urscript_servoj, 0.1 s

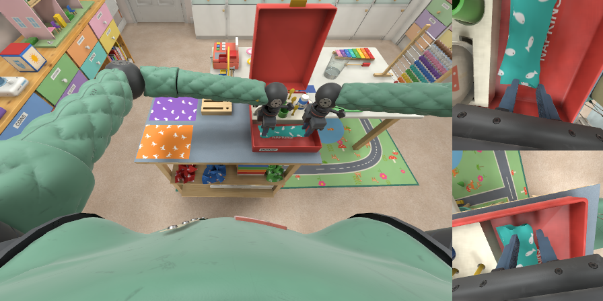R joints 86 66 -116 119 73 -66 -34, 598 -371 805, -1 0 -100, -100 -2 1, 32. L joints 72 12 -98 101 -110 83 0, 605 -179 802, -1 0 -100, -100 4 1, 32. Torso joints 715. Base. Head 0 60. Camera 129 -6 1456, 49 0 -87, 0 -100 0
servoj([1.5068, 1.1601, -2.0159, 2.0852, 1.2810, -1.1600, -0.6003]) # right
rq_move(181) # right
servoj([1.2546, 0.2086, -1.7050, 1.7655, -1.9117, 1.4404, -0.0074]) # left
rq_move(181) # left
set_torso([0.715])
set_base([0.000, 0.000, 0.0000])
set_head([-0.0002, 1.0513])

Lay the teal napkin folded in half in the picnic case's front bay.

servoj([1.5041, 1.1667, -2.0168, 2.0854, 1.2786, -1.1594, -0.6063]) # right
servoj([1.2525, 0.2092, -1.7069, 1.7742, -1.9145, 1.4414, 0.0015]) # left
set_base([0.000, 0.000, -0.0003])
